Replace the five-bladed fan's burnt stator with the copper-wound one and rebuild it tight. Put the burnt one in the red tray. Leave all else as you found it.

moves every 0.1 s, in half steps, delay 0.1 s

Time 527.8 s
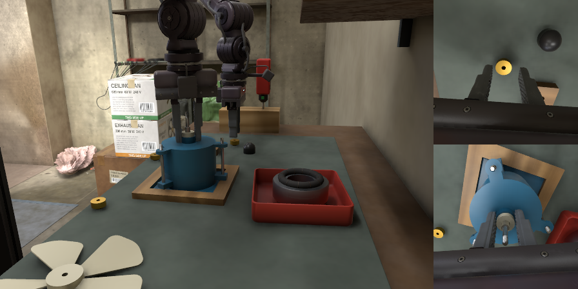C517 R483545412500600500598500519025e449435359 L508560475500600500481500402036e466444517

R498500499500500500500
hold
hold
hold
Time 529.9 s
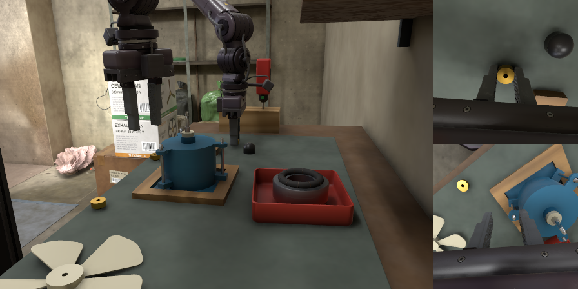C517 R465536400500600500563500578036e444421344 L508566476500600500481500402022e466447514

R467530477500464500500e487536475 Le503506492
R467530477500464500500e485534473
R469530478500464500500e484534475
R469532481500464500500e484534478
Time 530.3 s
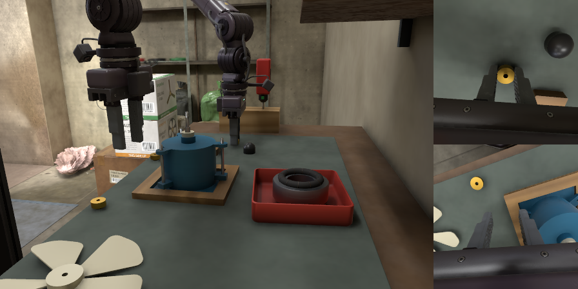C517 R457543394500600500535500594036e441430337 L508566476500600500481500402022e466447514

R469532481500464500500e488526486
R469532481500464500500e488522486
R472532483501466498500e484528482
R474534482500466497500e481536482
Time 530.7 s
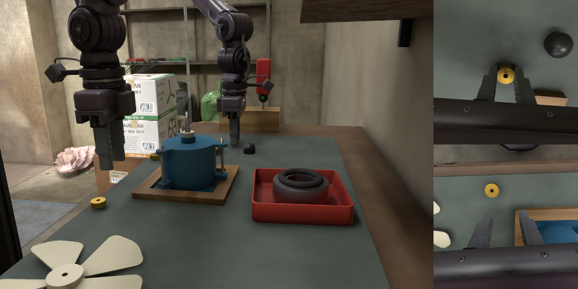C517 R451551390500600500508500600036e437436333 L508566476500600500481500402022e466447514

R477534484498468499500e484534488
R480530487500470500500e489524494
R486522492500478500500e492516497
R492516497500482500500e494516498
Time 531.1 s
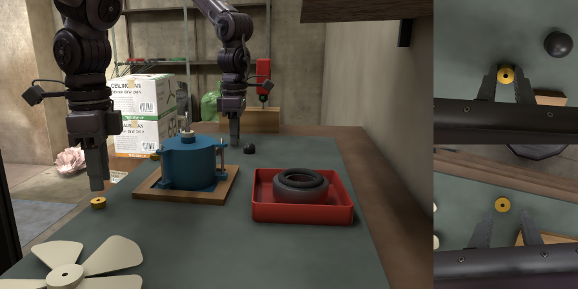C517 R447558388500600500486500599036e435441331 L508566476500600500481500402022e466447514

R498508499500470500500e495510496
R496502499500452500500e500502500
R498498499500434500500e500500500
R497498500500420500500e498504499
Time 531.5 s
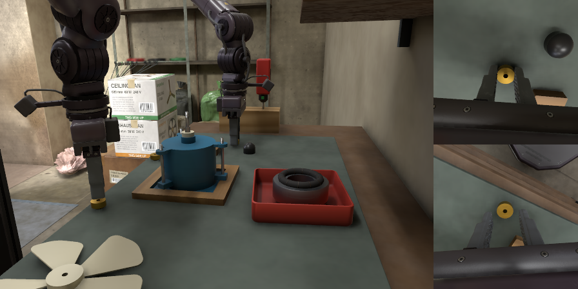C517 R446560387500600500462500593036e434443331 L508566476500600500481500402022e466447514

R497500500500414500500e502500501
R498500499501412498500e500498500
R498498499501412498500e500500503
R496498499498412499500e498504499
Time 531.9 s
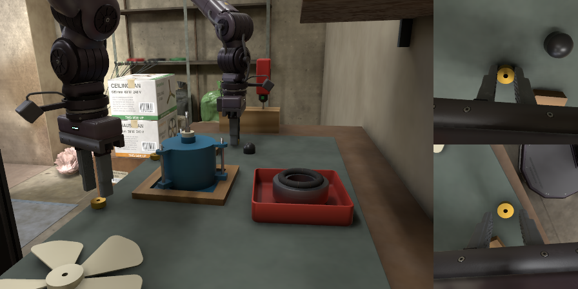C517 R446560387500600500414500551036e434443330 L508566476500600500481500402022e466447514

R497498500498412499500
R498500499500412500500e500500500
R500498500500412500500
R496500499500416500500
